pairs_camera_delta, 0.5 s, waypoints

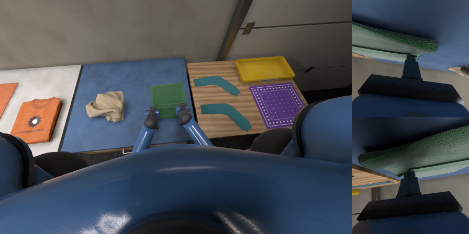R 39 -92 889, -9 -45 89, -99 10 -5, 4. L -164 -62 882, -8 -45 89, -99 10 -4, 0. Base. Head -6 67. Camera 1620, 0 -39 -92

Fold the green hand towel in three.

R: position x=+0 y=+0 z=+0 rotation rx=+0.0 ry=+0.1 rz=+0.0 grip=-4 | L: position x=+1 y=-3 z=-6 grip=+2 | base forward=+0 left=+0 turn_left=+0.0
